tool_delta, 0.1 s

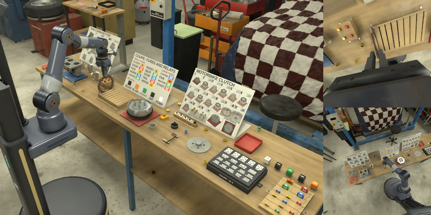R -385 937 1849, 0 100 0, 71 0 -70, 13. Base. Camera 1099, 0 55 84, 100 0 0

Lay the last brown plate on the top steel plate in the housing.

R500500500500500500487 B500500500
